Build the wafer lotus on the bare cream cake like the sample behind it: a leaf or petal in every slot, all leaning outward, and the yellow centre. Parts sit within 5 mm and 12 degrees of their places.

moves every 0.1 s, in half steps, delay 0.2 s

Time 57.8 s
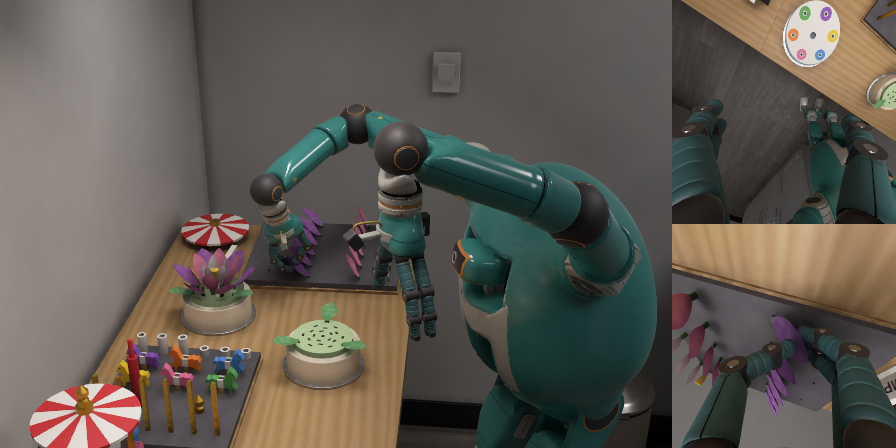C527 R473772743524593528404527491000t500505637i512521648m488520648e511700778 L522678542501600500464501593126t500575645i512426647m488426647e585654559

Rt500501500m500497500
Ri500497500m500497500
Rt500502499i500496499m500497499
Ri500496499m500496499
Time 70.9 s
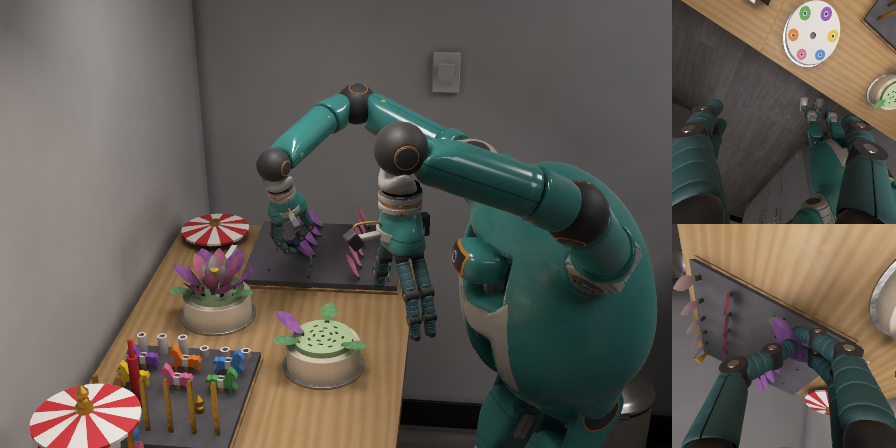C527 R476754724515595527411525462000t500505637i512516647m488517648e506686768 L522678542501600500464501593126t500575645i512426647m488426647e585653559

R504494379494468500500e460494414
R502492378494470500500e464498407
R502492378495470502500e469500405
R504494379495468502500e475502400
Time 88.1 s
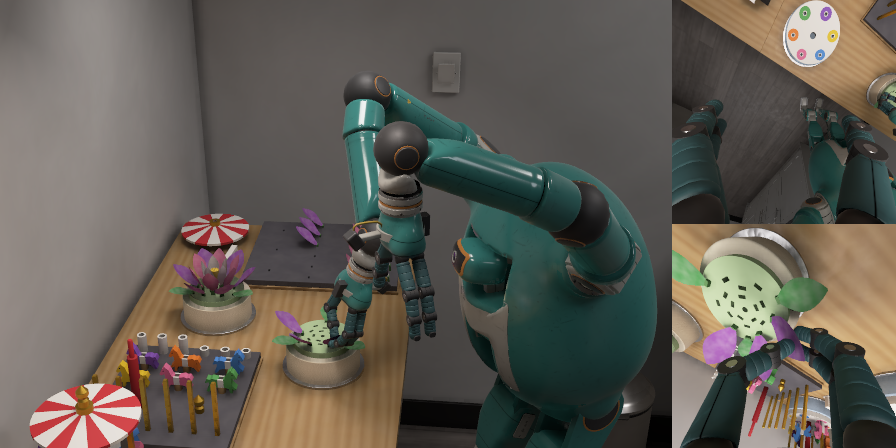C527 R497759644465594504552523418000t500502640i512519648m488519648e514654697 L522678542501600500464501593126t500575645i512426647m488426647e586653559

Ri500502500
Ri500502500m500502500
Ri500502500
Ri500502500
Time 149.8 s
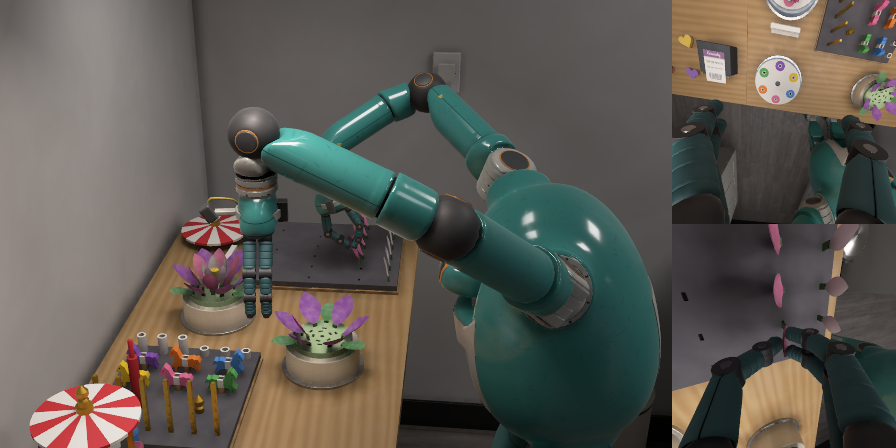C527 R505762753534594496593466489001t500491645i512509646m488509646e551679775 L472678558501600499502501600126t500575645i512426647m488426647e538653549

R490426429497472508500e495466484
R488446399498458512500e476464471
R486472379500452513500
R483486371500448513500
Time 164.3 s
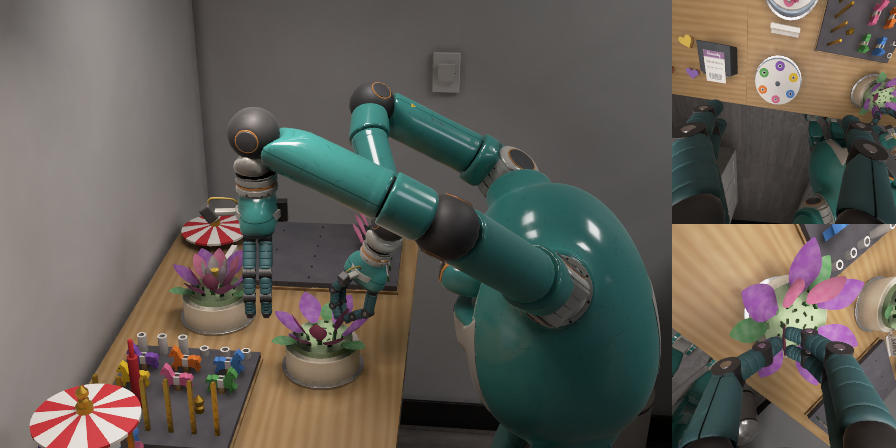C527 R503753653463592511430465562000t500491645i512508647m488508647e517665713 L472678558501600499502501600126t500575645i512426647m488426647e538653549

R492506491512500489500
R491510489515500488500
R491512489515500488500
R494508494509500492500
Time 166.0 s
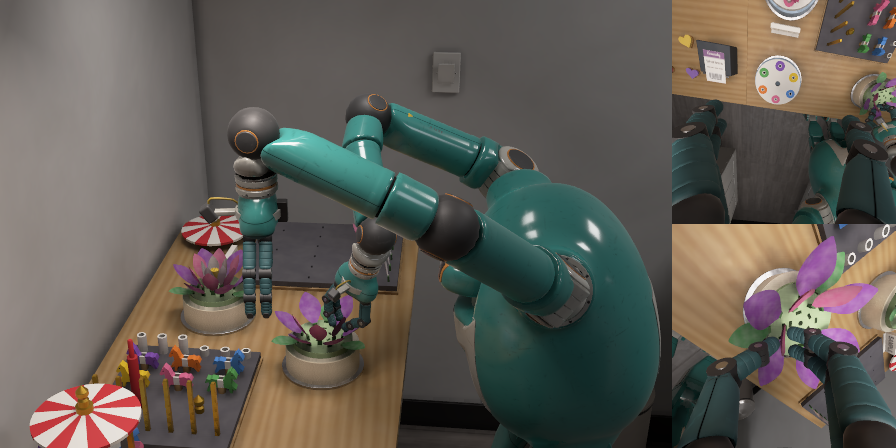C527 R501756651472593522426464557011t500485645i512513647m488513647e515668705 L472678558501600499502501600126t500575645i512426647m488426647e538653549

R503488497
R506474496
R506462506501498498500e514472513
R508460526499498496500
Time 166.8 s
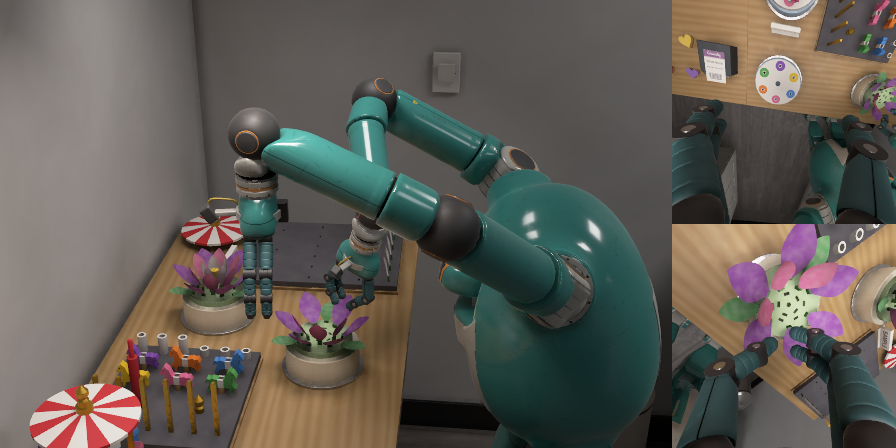C527 R502748668480596518419473552012t500485645i512514647m488514646e519664723 L472679557501600499502501600126t500575645i512426647m488426647e538653549

R505506628495486477500e556520633
R503504628494486479500e565528624
R503506632494486479500e574528610
R502506630494486479500
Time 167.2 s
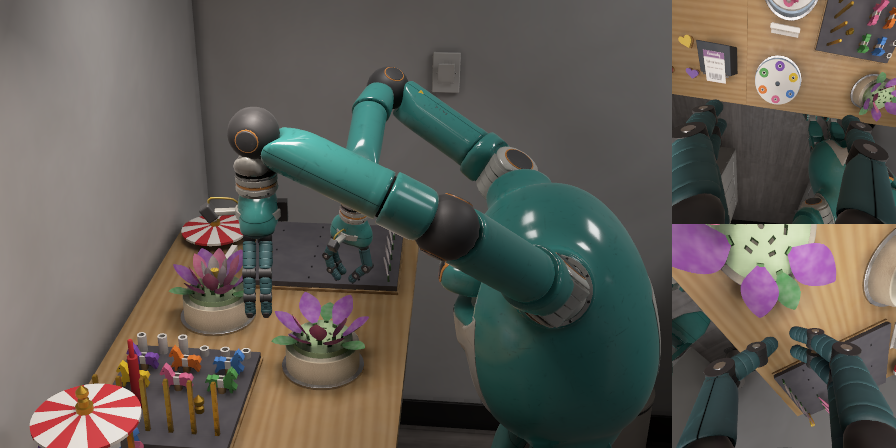C527 R503749693492599513412487545012t500485645i512514647m488514646e531669753 L472678557501600499502500600126t500575645i512426647m488426647e538653549

R502504630493486478500
R502506630493486478500
R503506628492484480500
R503506628492484480500
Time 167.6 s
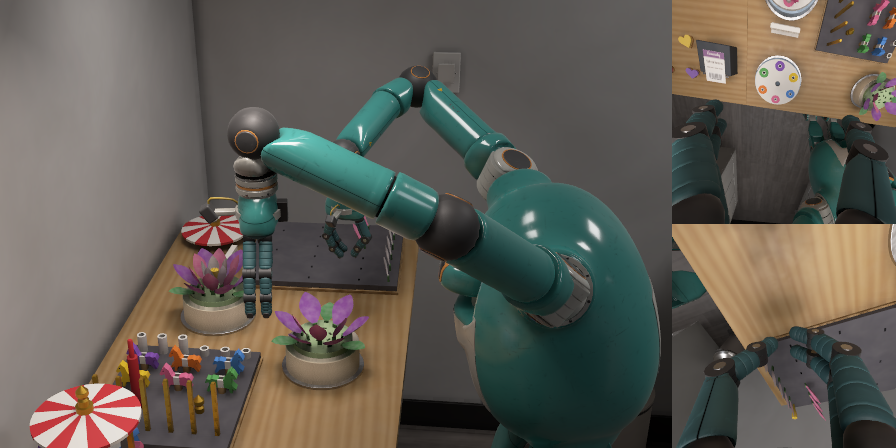C527 R504751722507600507407504536012t500485645i512514647m488514646e548676772 L472678558501600499502501600126t500575645i512426647m488426647e538653549

R503504628490486480500e547514529
R500504629489486482500e534510518
R501506627489484482500e519510513
R503508626489484482500
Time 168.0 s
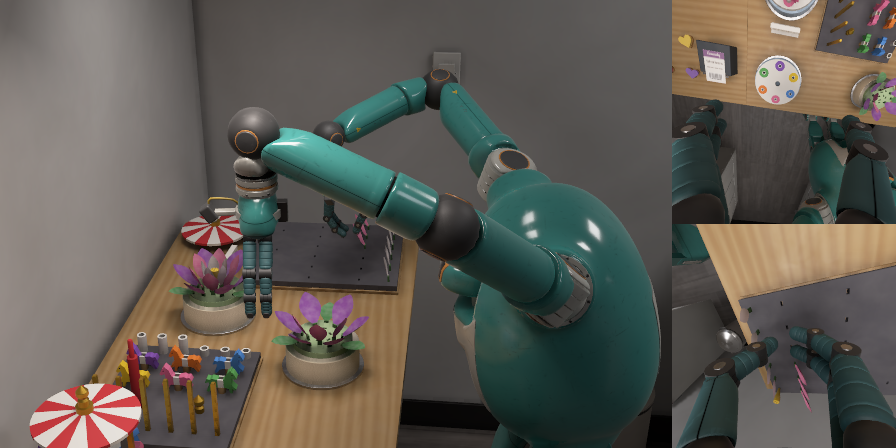C527 R504752751521598500405520525012t500485645i512514647m488514646e560680779 L472678558501600499502501600126t500575645i512426647m488426647e538653549

R501520614491486484500
R500536597492488487500
R501544559494492492500
R500544523
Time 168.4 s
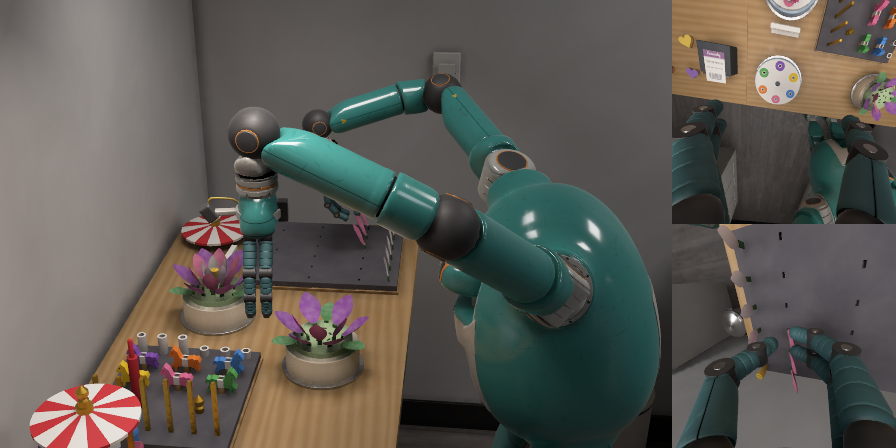C527 R505756776533594495407533513012t500485645i512514647m488514646e558684780 L472678558501600499502501600126t500575645i512426647m488426647e538653549

R499528504
hold
hold
hold
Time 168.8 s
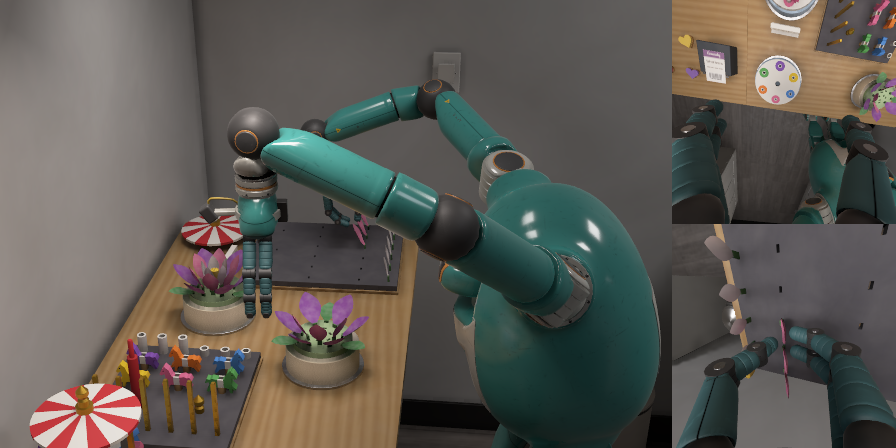C527 R505762779534594495407535511012t500485645i512514647m488514646e557686780 L472678557501600499502501600126t500575645i512426647m488426647e538653549

R506518500
R513536500
R513534498
R509522499
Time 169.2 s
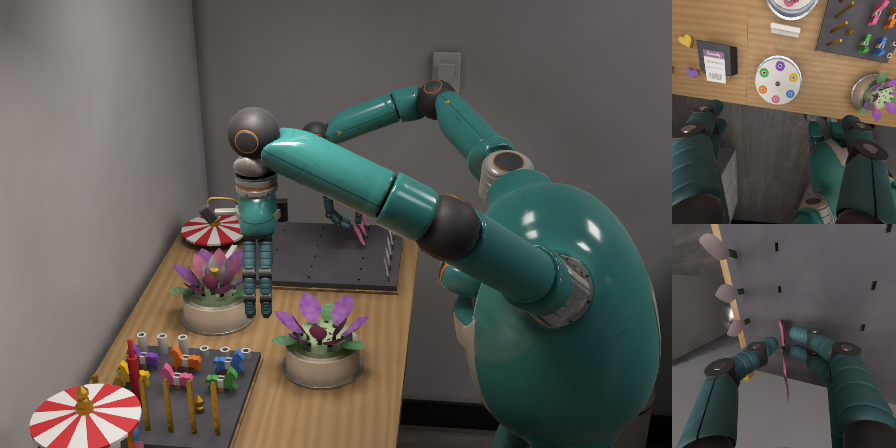C527 R507766779534594495407535511012t500485645i512514647m488514646e557687781 L472678558501600499502501600126t500575645i512426647m488426647e538653549

R504512499
hold
hold
hold
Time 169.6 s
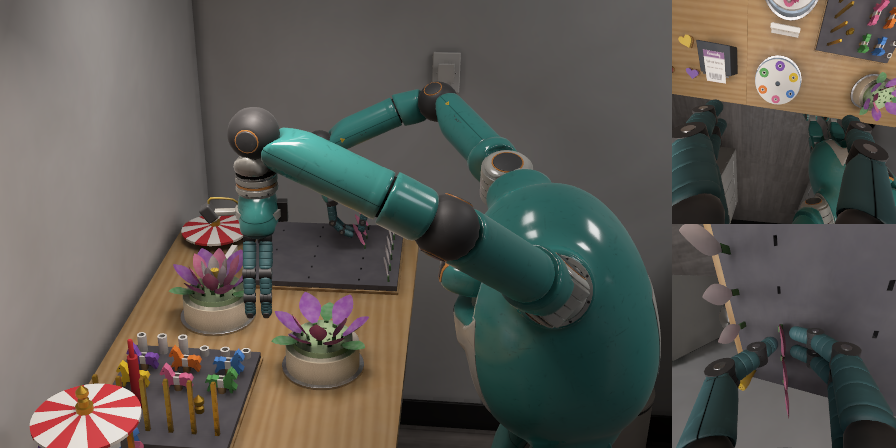C527 R508769779534594495407534511012t500485645i512514647m488514646e558688781 L472678558501600499502501600126t500575645i512426647m488426647e538653549

Rt500505500i500494499m500496500
hold
Rm500496500
Rt500505500i500496500m500496500
Ri500496500m500496500
Rt500505500i500496500m500496500
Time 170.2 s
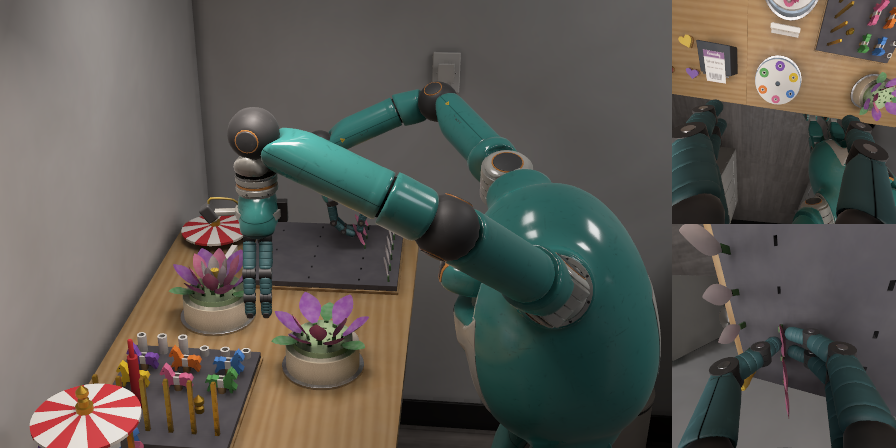C527 R508769779534594495407534511003t500489645i512509646m488510646e558688781 L472678558501600499502501600126t500575645i512426647m488426647e538653549

Rt500499500i500501500m500495500
Rt500503498i500498499m500499499
Rt500504498i500497499m500498499
Ri500498499m500500499
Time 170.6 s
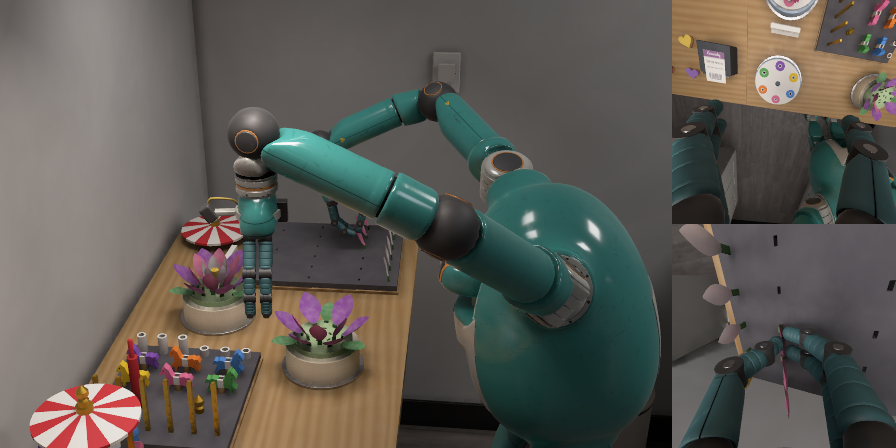C527 R508769779534594495407534511000t500491646i512507647m488507647e558688781 L472678558501600499502501600126t500575645i512426647m488426647e538653549

Ri500497499m500499499
R500496500m500498499
R500486500
R500480500
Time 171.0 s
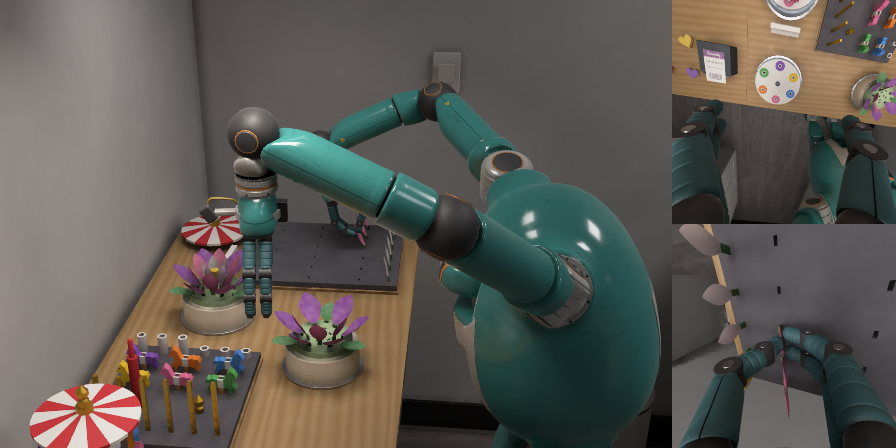C527 R508769779534594495407534511000t500493645i512507646m488508646e558688781 L472678558501600499502501600126t500575645i512426647m488426647e538653549

R500478500
R500464500
R500442500m500497499e509480499
R500424483506510502500
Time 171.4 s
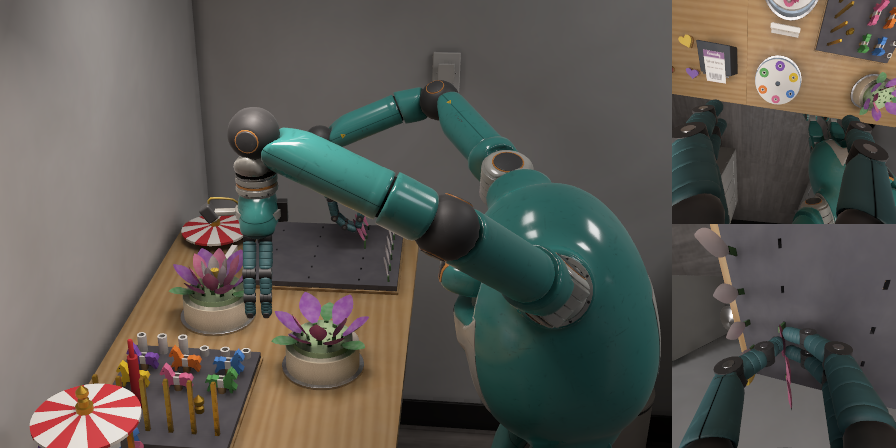C527 R508765779534594495407534511000t500493645i512507646m488508646e559686781 L472678558501600499502501600126t500575645i512426647m488426647e538653549

R498416451513528506500
R499430417518548510500
R498454394521564513500
R496476382520572515500
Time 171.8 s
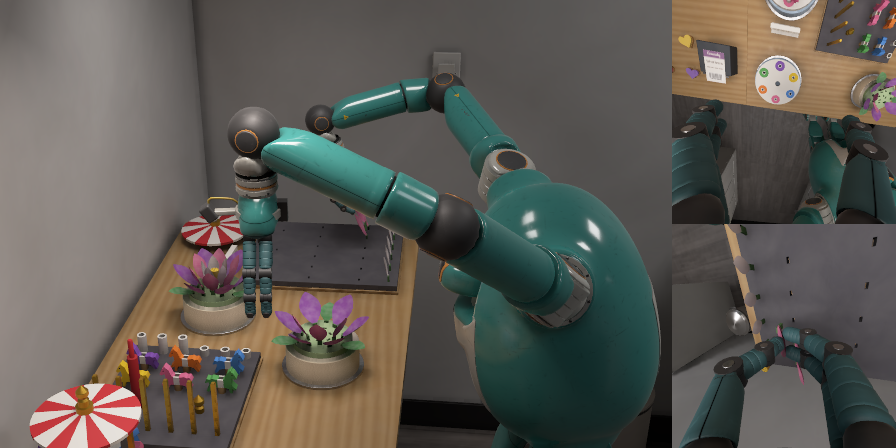C527 R508747769528596497410528533000t500493645i512507646m488507646e564681781 L472678558501600499502501600126t500575645i512426647m488426647e538653550

R495486378519578517500
R495492378518578517500e484480486
R497494379513578517500e473474480
R497492380511576518500
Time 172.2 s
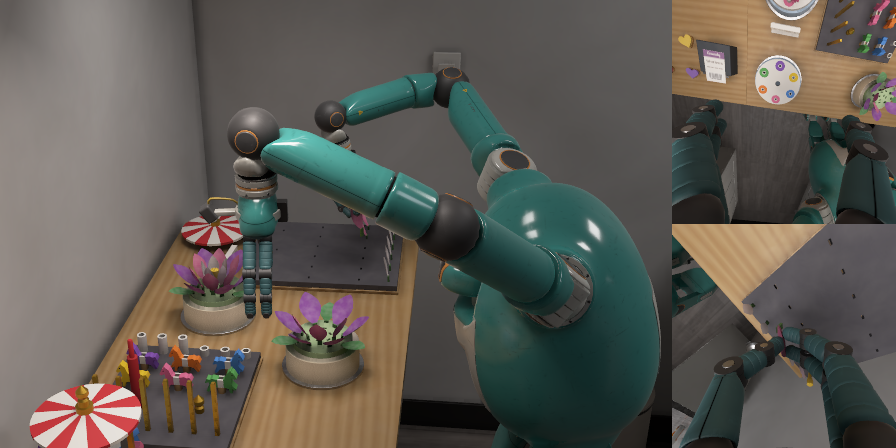C527 R507743746516599498435512575000t500493645i512507646m488507646e563678780 L472678558501600499502501600126t500575645i512426647m488426647e538653550

R496492382506576519500
R494494382504578520500
R495494384502578520500e441464450
R496492382499576521500e439452432
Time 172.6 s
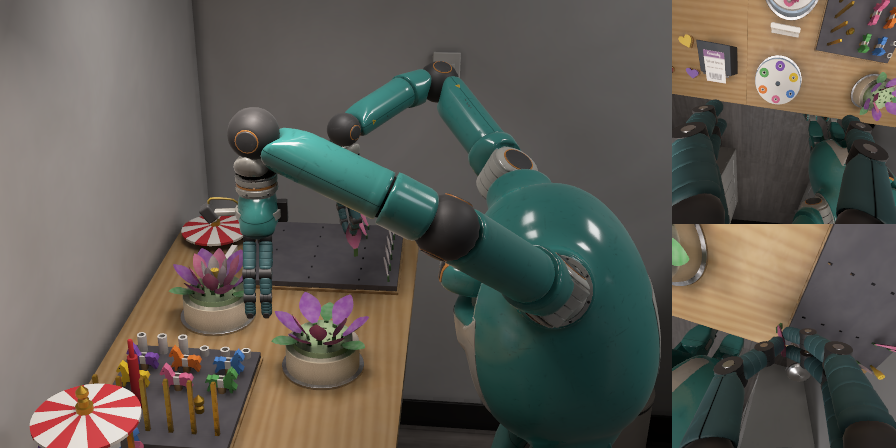C527 R506741719502600500485500599000t500493645i512507646m488507646e552672773 L472678558501600499502501600126t500575645i512426647m488426647e538653550

R495492380497578522500e439446420
R495492378492580523500e439450407
R495494378490578522500e441454395
R495492378486578523500e451454384
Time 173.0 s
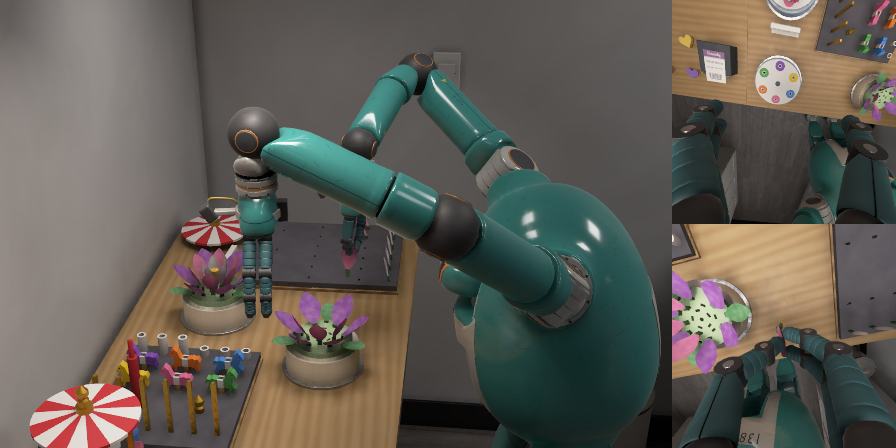C527 R505740692487599502542503591000t500493645i512507646m488507646e538661755 L472678558501600499502501600126t500575645i512426647m488426647e538653549

R495508384484574522500e459462380
R497532398485566520500
R497548427487548514500
R499554466491522508500
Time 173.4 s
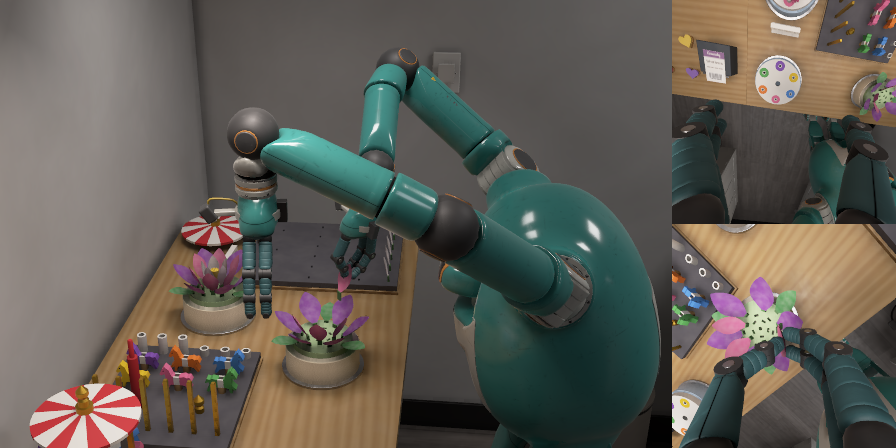C527 R504741666473596504582520554000t500493645i512507646m488507646e528653728 L472678557501600499502501600126t500575645i512426647m488426647e538653550

R498538493497506503500
R499516502
hold
hold
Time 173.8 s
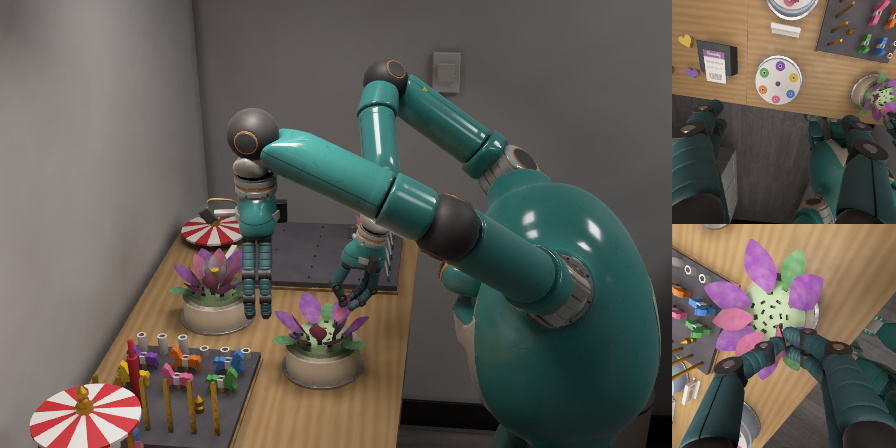C527 R503750659470595504588526539000t500493645i512507646m488507646e524656721 L472678558501600499502501600126t500575645i512426647m488426647e538653550

hold
R500504506500502500500
R502508513500504500500
R503508516
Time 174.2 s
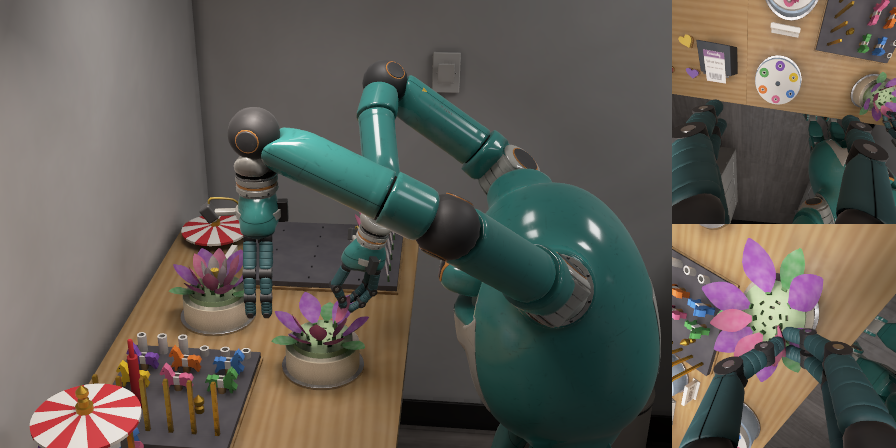C527 R504750659470595504588527539000t500493645i512507646m488507646e524656721 L472678557501600499502501600126t500575645i512426647m488426647e538653550

R501508515499502502500
R502508507
R503508499
R502508494
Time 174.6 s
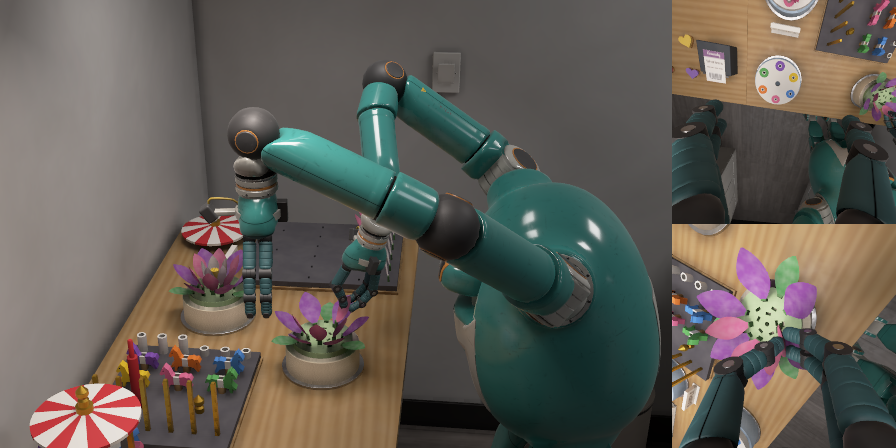C527 R504752662469595504589527537000t500493645i512507646m488507646e524657723 L472678558501600499502501600126t500575645i512426647m488426647e538653550

R501506496
R499504497
R499504497498500499500
R497506503493500496500
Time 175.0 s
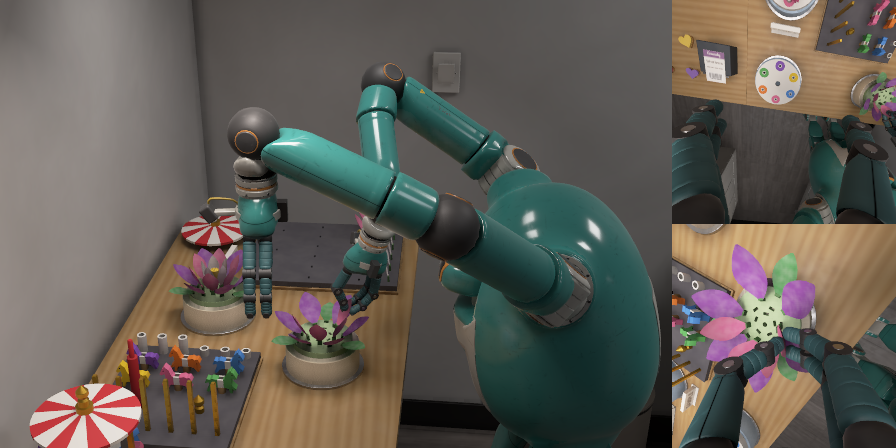C527 R504753662469595504589527537000t500493645i512507646m488507646e523657722 L472678557501600499502501600126t500575645i512426647m488426647e538653550

R496508511486500493500e503510539
R495512515481500494500
R495512515483500494500
R495506509489500496500
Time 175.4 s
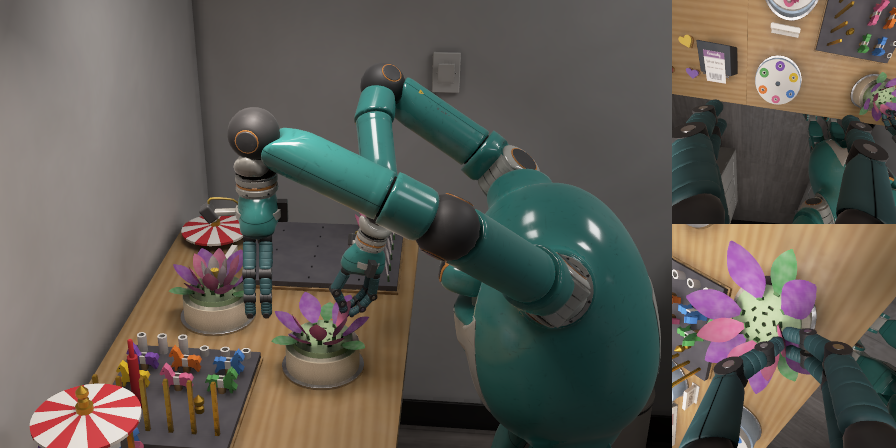C527 R504755663472596497590527535000t500493645i512507646m488507646e523660729 L472679557501600499502501600126t500575645i512426647m488426647e537654549

R499504502
hold
hold
hold
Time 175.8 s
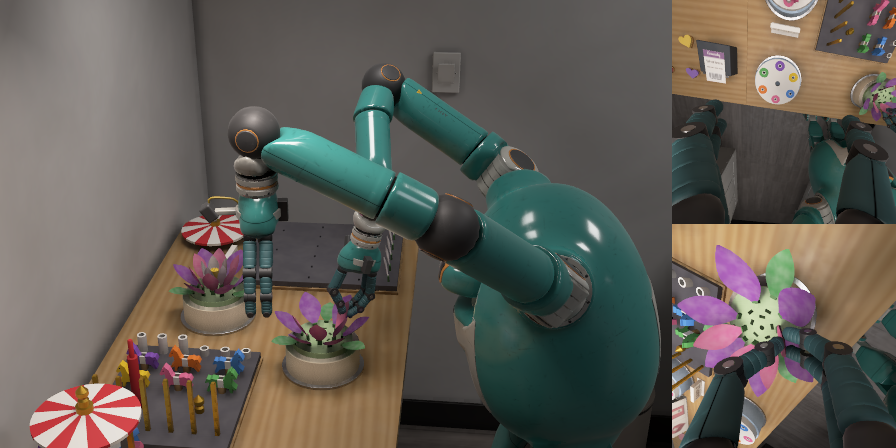C527 R503756664475596491591527533000t500493645i512507646m488507646e524662733 L472678558501600499502501600126t500575645i512426647m488426647e538653549

hold
hold
R500502500
hold
hold
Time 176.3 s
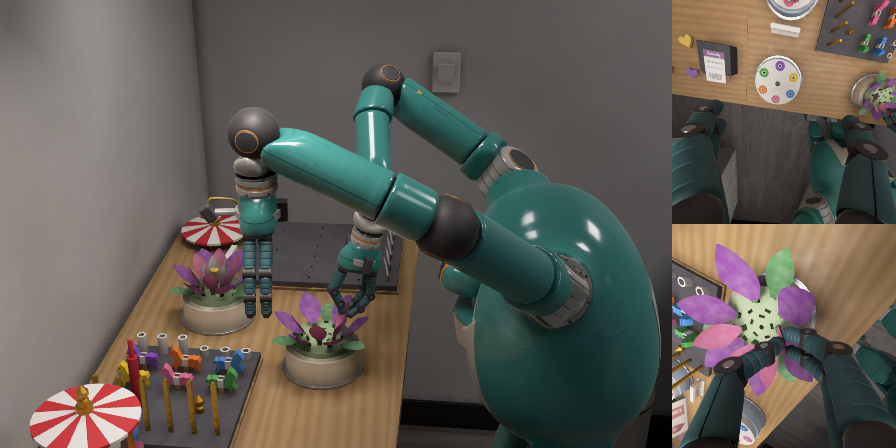C527 R503756664475596491591527533000t500493645i512507646m488507646e524662733 L472678558501600499502501600126t500575645i512426647m488426647e538653549

Rt500503499m500499500
Rt500501500i500499500
Rt500499500i500501500m500501500
Rt500498500i500502500m500502500
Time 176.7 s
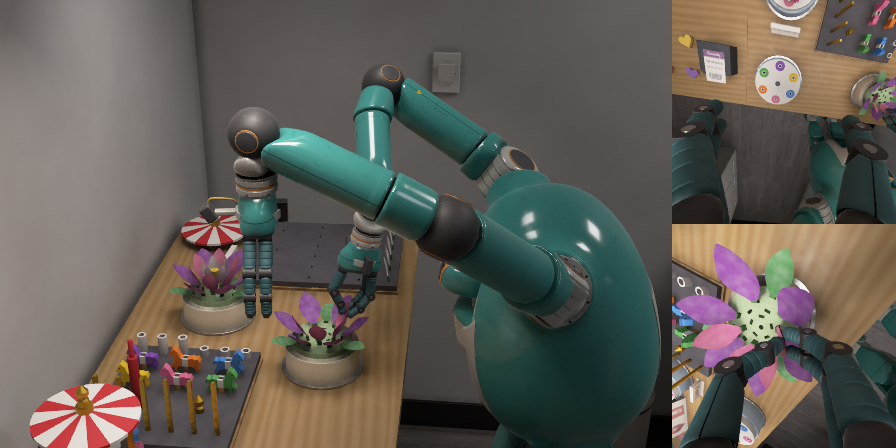C527 R503757664475596491591527533000t500493645i512507646m488508646e524662733 L472678558501600499502501600126t500575645i512426647m488426647e538653549

Rt500496500i500504500m500504500
Rt500495500i500505500m500505500
Rt500494500i500506500
Rm500503500
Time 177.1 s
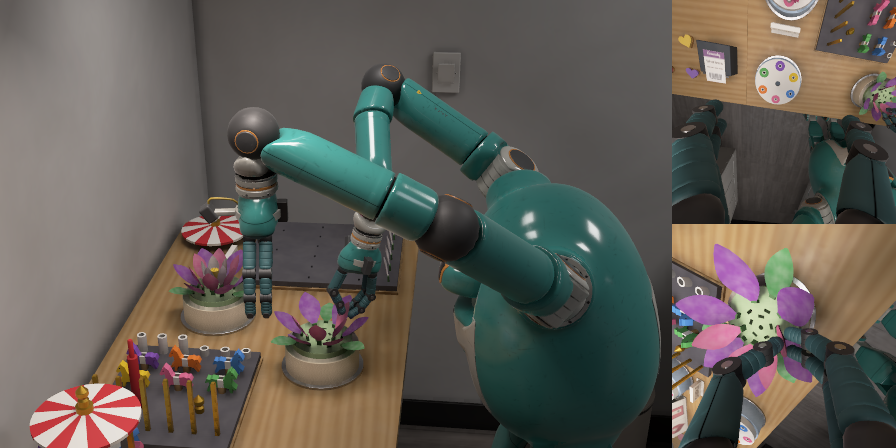C527 R503757664475596491591527533003t500490645i512509647m488510646e524662733 L472678558501600499502501600126t500575645i512426647m488426647e538653549

Rm500502500
hold
R502498501
R506488502
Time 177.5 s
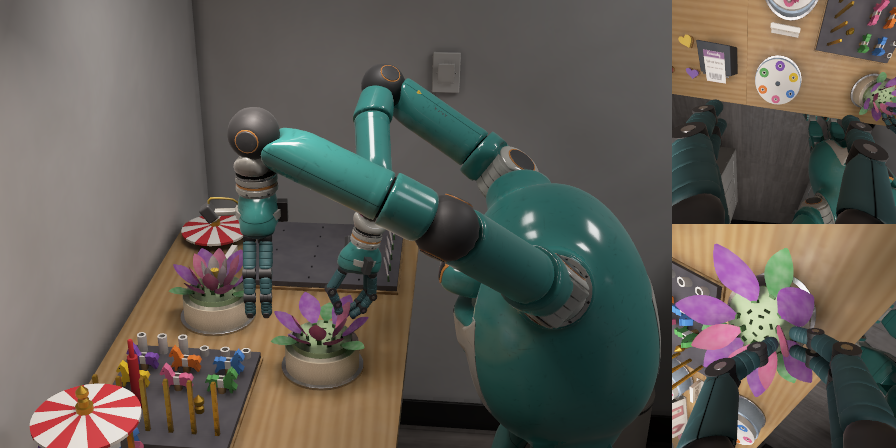C527 R503757664475596491591527533012t500485645i512514647m488514646e524662733 L472678558501600499502501600126t500575645i512426647m488426647e538653549

R507474504
R508462513501502498500
R509460530499504496500
R506476570499506489500
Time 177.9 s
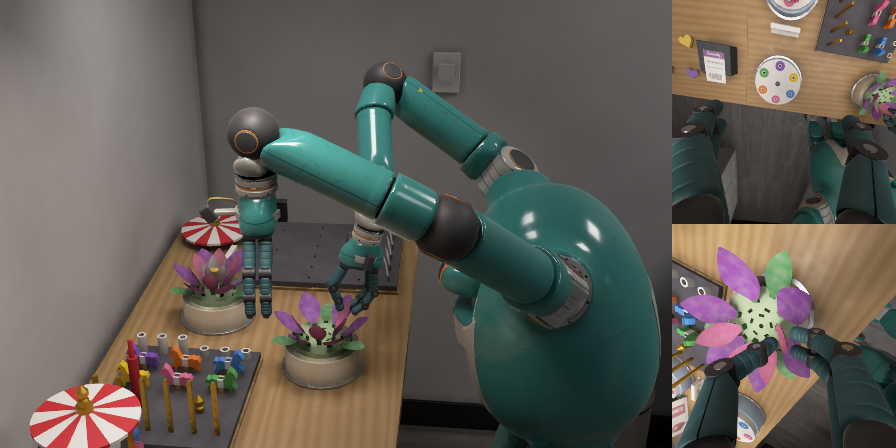C527 R504753665475596491591527533013t500485645i512514647m488514646e526659736 L472678557501600499502501600126t500575645i512426647m488426647e538653549

R502496606500510483500e552518596
R502506623498512480500e564528604
R501506625500512481500e569532600
R501506627500512481500e571536583
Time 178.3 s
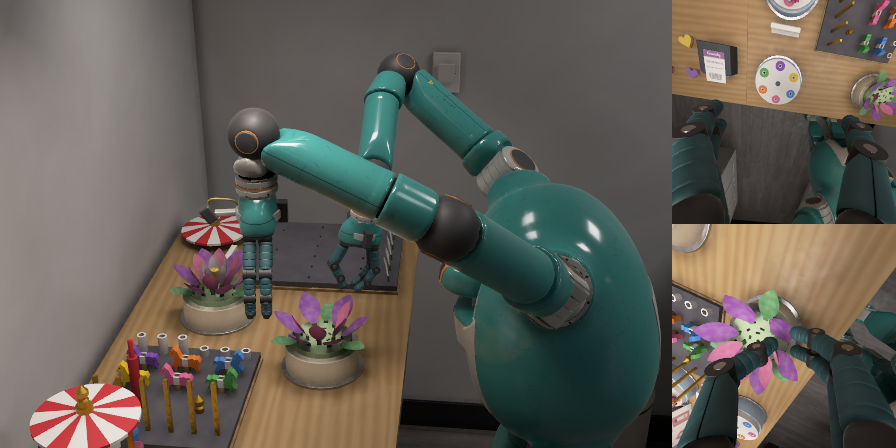C527 R505749683483598491595519527013t500485645i512514647m488514646e538663756 L472678558501600499502501600126t500575645i512426647m488426647e538653549

R501508625500512481500e570538573
R501504627502512482500e570532560
R503508628503512480500e558530545
R501506627503512480500
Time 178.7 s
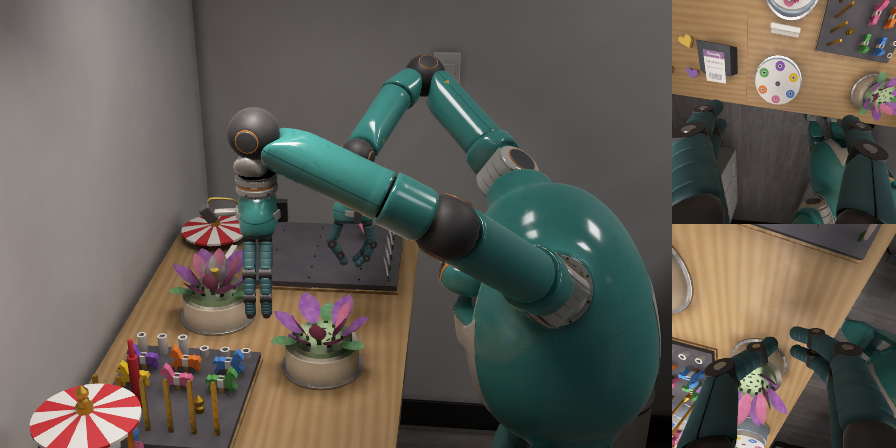C527 R505750711496600492598506518013t500485645i512514647m488514646e554670773 L472678557501600499502501600126t500575645i512426647m488426647e538653549

R500504625504512482500
R501506625504514482500
R501506625504514482500
R501506625505512480500
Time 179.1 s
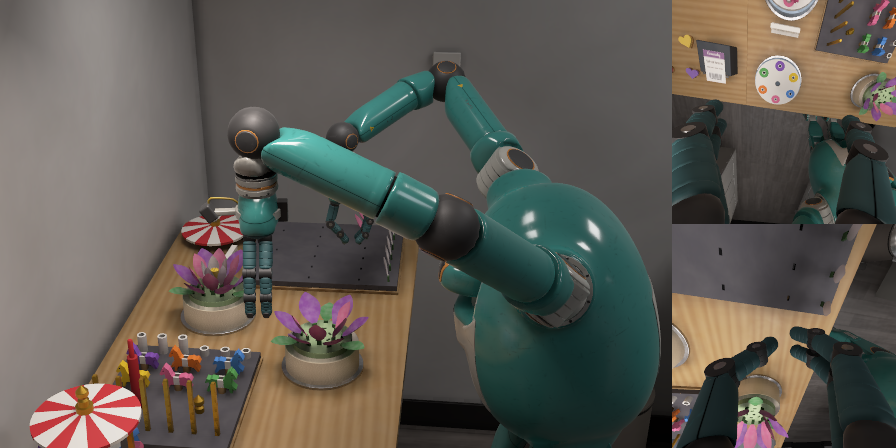C527 R506751739510599493599491508013t500485645i512514647m488514646e564677780 L472678558501600499502501600126t500575645i512426647m488426647e538653549

R499506626506512481500e494506500
R499506626506512483500e485500495
R498506622506510483500
R499518614508510484500
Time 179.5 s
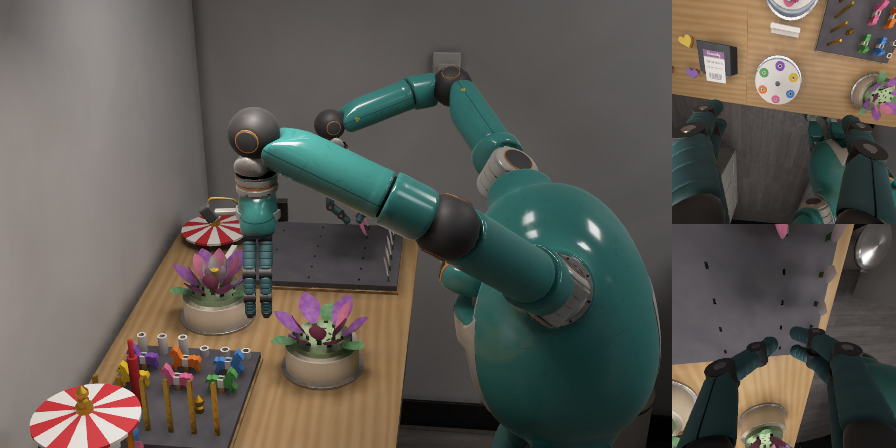C527 R506753768523597494597477498013t500485645i512514647m488514646e564679780 L472678558501600499502501600126t500575645i512426647m488426647e538653549

R499532597506508487500
R498542561505504491500
R498542525e484522499
R499526504
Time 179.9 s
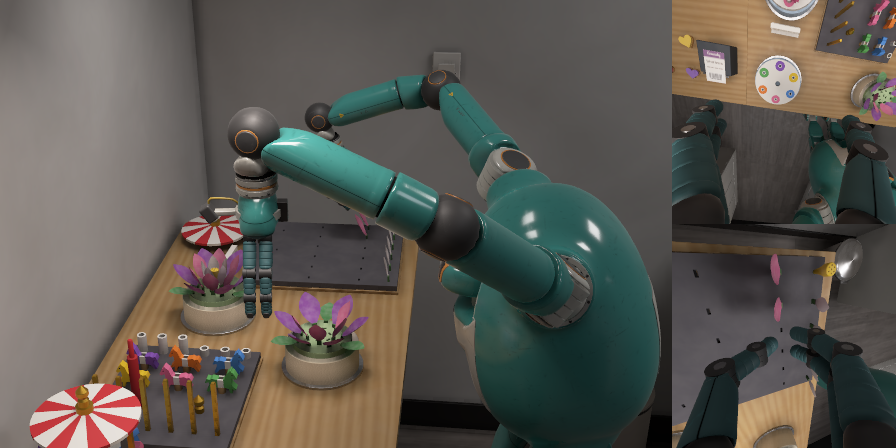C527 R507758791534594495593466490013t500485645i512514647m488514646e556682779 L472678558501600499502501600126t500575645i512426647m488426647e538653549

hold
hold
R498500499
R500504500500502500500
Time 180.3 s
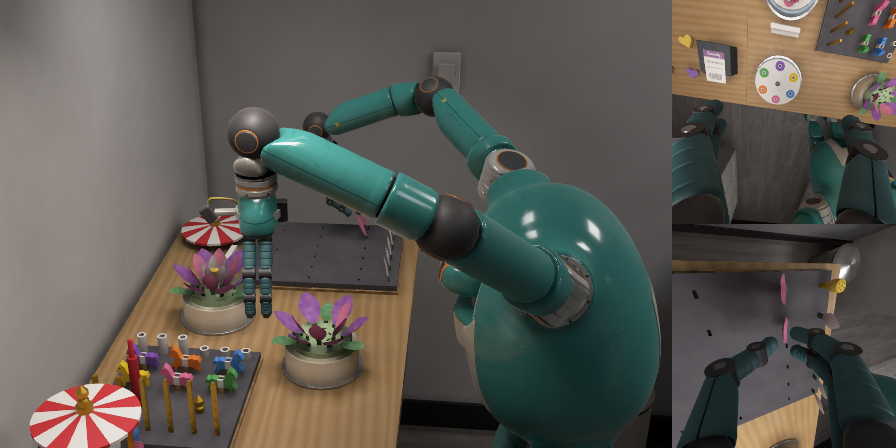C527 R507763793534594496593465490013t500485645i512514647m488514646e556684779 L472678558501600499502501600126t500575645i512426647m488426647e538653549

R506520500
R513534500
R511532499
R509524499
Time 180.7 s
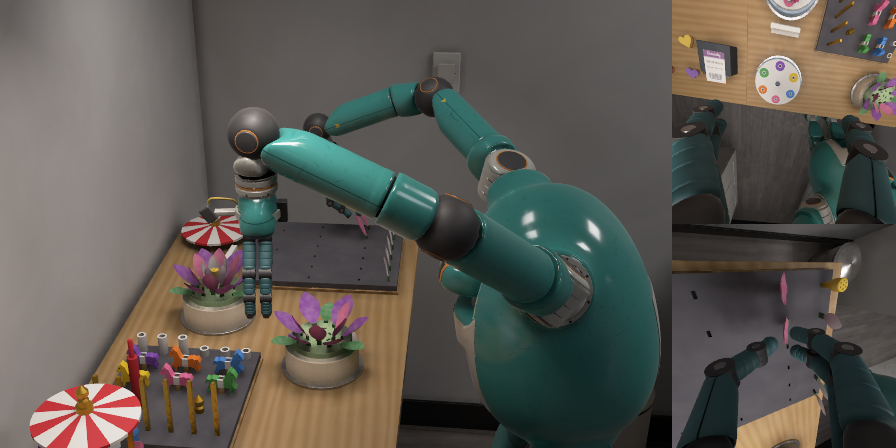C527 R508765793535594496593465489013t500485645i512514647m488514646e556685779 L472678557501600499502501600126t500575645i512426647m488426647e538653549

R504512499
hold
hold
Rt500504500i500496500m500496500
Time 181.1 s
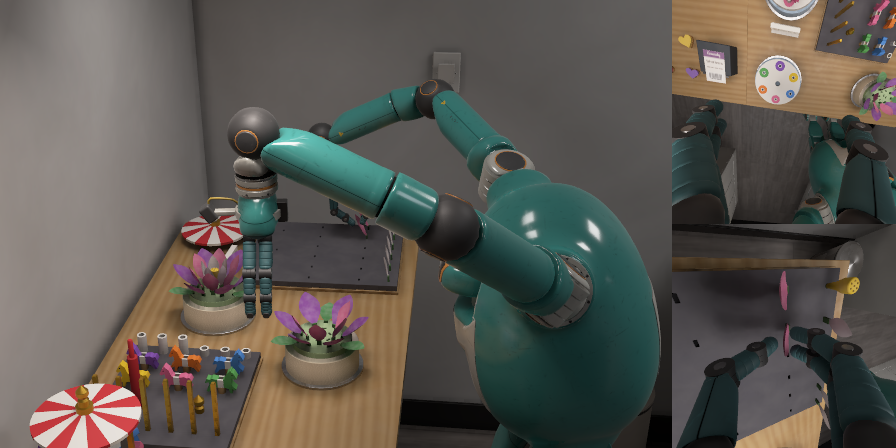C527 R509770792534594496593465489013t500485645i512514647m488514646e556686780 L472678558501600499502501600126t500575645i512426647m488426647e538653549

Rt500505500i500495500m500495500
Rt500505500i500495500m500495500
Rt500505500i500495500m500495500
Rt500505500i500495500m500495500
Rt500501499i500499499m500499499
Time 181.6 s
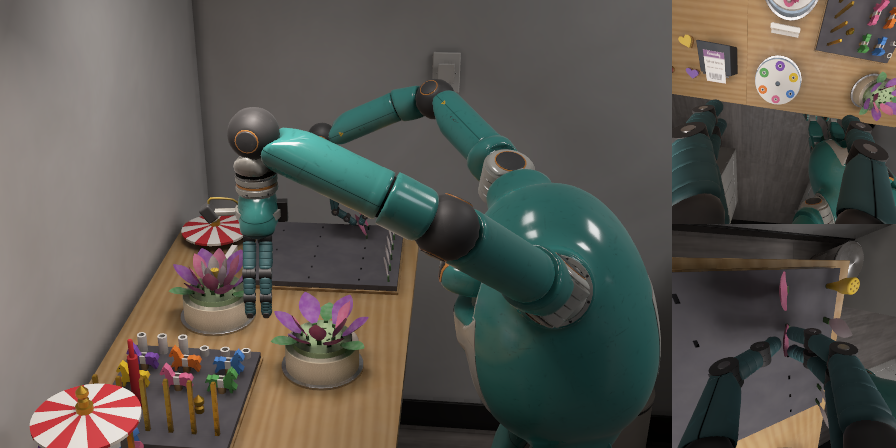C527 R509770792534594496593465489004t500489645i512510647m488510647e556686780 L472678558501600499502501600126t500575645i512426647m488426647e538653549

Rt500504498i500497498m500497498
hold
Rt500505498i500496498m500496498
Ri500496499
Rm500496499
hold
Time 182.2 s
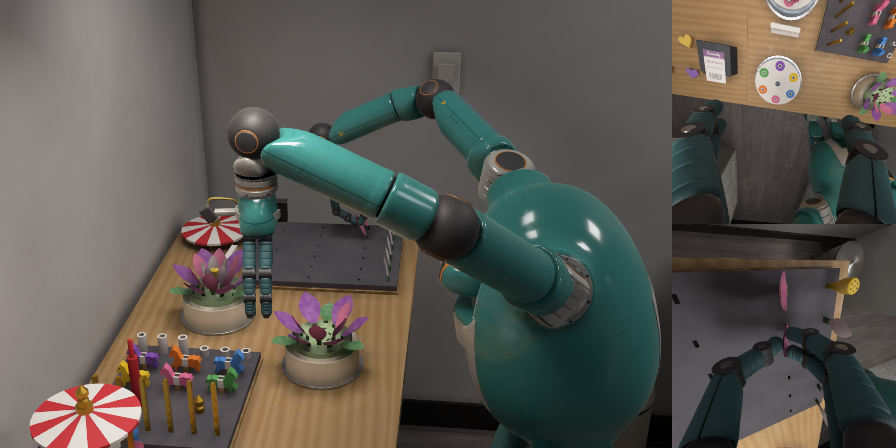C527 R509770792534594496593465489001t500491645i512509647m488509646e556686780 L472678558501600499502501600126t500575645i512426647m488426647e538653549

hold
R498492499
R498484499
R500478500
R500474500
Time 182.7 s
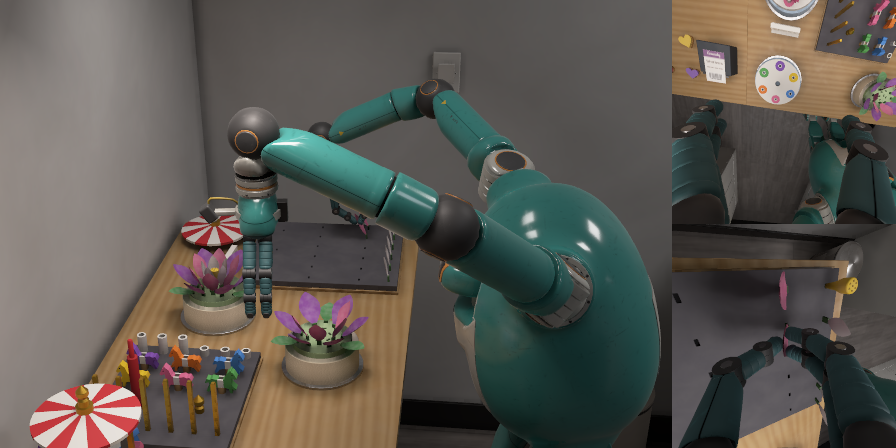C527 R509767792534594496593465489001t500491645i512509647m488509647e557685780 L472678558501600499502501600126t500575645i512426647m488426647e538653549

R499458497
R500444487502504501500
R494444449503520503500
R486456411505534504500
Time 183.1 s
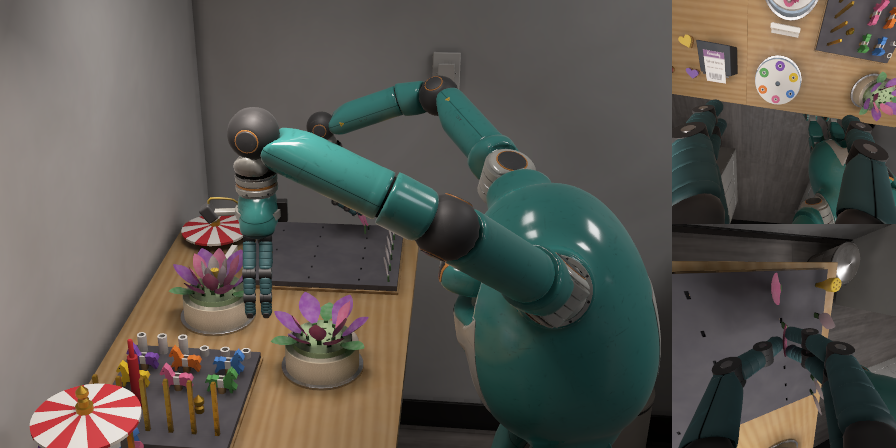C527 R509759791534594496593466488001t500491645i512509647m488509647e560683780 L472678558501600499502501600126t500575645i512426647m488426647e538653549

R483472390506542502500e501480496
R480482379504546501500e494484494
R481488377503548503500e488484492
R482492380504548501500e482484490
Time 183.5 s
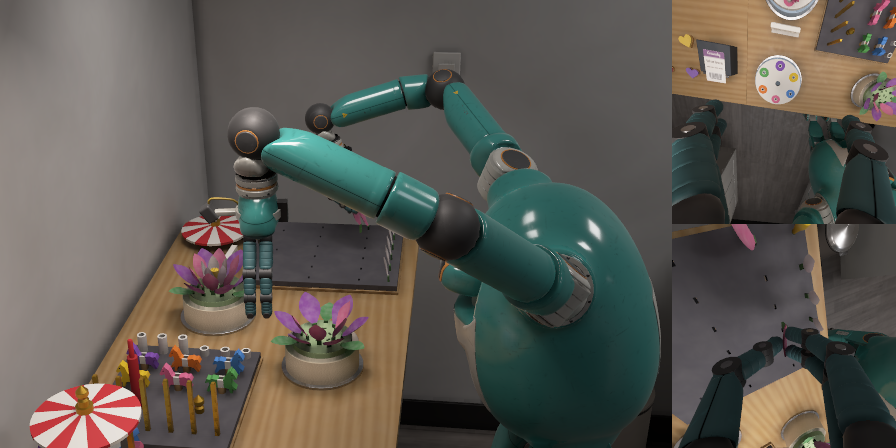C527 R505751768529595489586469459001t500491645i512509647m488509647e561679779 L472678557501600499502501600126t500575645i512426647m488426647e538653550

R480488379502548501500e475484485
R481490377500548500500e470484483
R480490379500548500500e469482479
R482488380501550498500e463480472
